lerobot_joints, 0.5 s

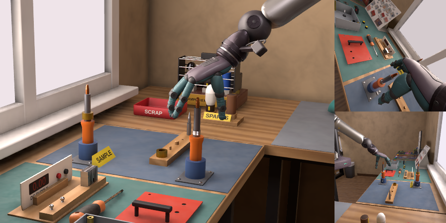R joints 33 43 60 110 -16 15 -36, 502 211 155, 4 8 -100, 50 86 9, 96, tips 16 -11 123, 21 105 125, 4 106 126, -13 105 122, -28 101 104. Torso joints 643. Camera -308 1147 471, 68 -69 -25, -71 -70 2
{"j1.pos": 32.7, "j2.pos": 42.9, "j3.pos": 59.5, "j4.pos": 110.1, "j5.pos": -16.2, "j6.pos": 14.7, "j7.pos": -36.4, "grip.pos": 100, "thumb_x.pos": 15.5, "thumb_y.pos": -10.7, "thumb_z.pos": 123.4, "index_x.pos": 20.9, "index_y.pos": 104.8, "index_z.pos": 124.5, "middle_x.pos": 4.1, "middle_y.pos": 105.9, "middle_z.pos": 125.6, "ring_x.pos": -12.5, "ring_y.pos": 104.7, "ring_z.pos": 121.5, "little_x.pos": -27.7, "little_y.pos": 100.6, "little_z.pos": 104.4, "t1.pos": 642.8}

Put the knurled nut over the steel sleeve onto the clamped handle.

{"j1.pos": 34.8, "j2.pos": 40.5, "j3.pos": 63.7, "j4.pos": 103.9, "j5.pos": -14.1, "j6.pos": 24.0, "j7.pos": -36.3, "grip.pos": 59, "thumb_x.pos": 14.9, "thumb_y.pos": 10.3, "thumb_z.pos": 124.4, "index_x.pos": 20.8, "index_y.pos": 81.5, "index_z.pos": 125.6, "middle_x.pos": 4.1, "middle_y.pos": 82.2, "middle_z.pos": 125.9, "ring_x.pos": -12.5, "ring_y.pos": 80.6, "ring_z.pos": 121.6, "little_x.pos": -27.8, "little_y.pos": 84.1, "little_z.pos": 109.5, "t1.pos": 642.7}
